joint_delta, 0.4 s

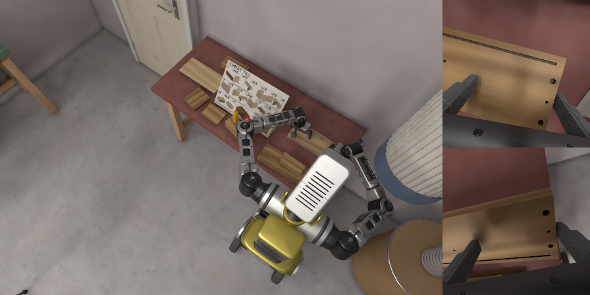R joints 71 20 -70 81 65 -85 -121, 542 -47 106, 21 17 -96, -3 -98 -18, 110. L joints 77 40 -79 82 81 -77 -143, 554 188 108, 19 -19 -96, 8 98 -17, 110. Torso joints 398. Base. Camera -346 71 1580, 34 26 -90, 58 -81 -2

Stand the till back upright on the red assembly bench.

R490522481577358609543500 L470534517582390650533500 B500500500
